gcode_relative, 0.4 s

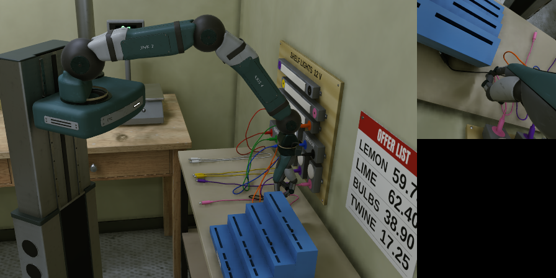R 619 289 107, 64 18 -75, -73 -17 -67, 0, tips 33 78 94, 29 110 121, 5 41 64. Base. Camera 879 -1002 854, -37 83 -41, 91 41 2

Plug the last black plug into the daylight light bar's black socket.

G91 G1 X6.9 Y3.4 Z-26.6
